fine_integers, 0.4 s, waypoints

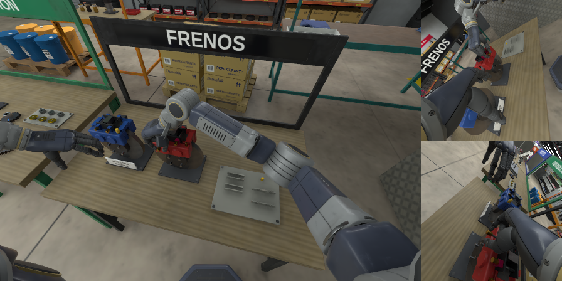R 503 184 255, 6 -1 -100, 23 97 0, 10, tips 16 29 124, 15 65 126, 7 43 69, -10 41 61, -22 40 55. L 437 413 277, 11 -13 -99, -35 92 -16, 96, tips 15 12 123, 21 -106 124, 4 -106 125, -13 -107 122, -28 -104 102. Base. Head 0 49. Camera 112 3 743, 66 0 -75, 0 -100 0
50325,18353,25504,3581,30640,-94,1024,1563,2916,12434,1516,6545,12558,672,4334,6886,-976,4128,6086,-2172,3989,5516,43662,41324,27654,-5522,29993,-2251,9600,1503,1204,12307,2108,-10568,12423,400,-10622,12530,-1253,-10688,12155,-2813,-10438,10222,0,0,0,8,8499

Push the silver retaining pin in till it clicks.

47961,19050,25338,3499,31195,-37,1061,1580,2879,12434,1479,6569,12552,613,4418,7312,-971,4099,6397,-2088,3954,5784,43662,41328,27648,-5523,29993,-2254,9600,1503,1204,12307,2108,-10568,12423,400,-10622,12529,-1252,-10688,12155,-2813,-10437,10222,-10,5,0,10,8500
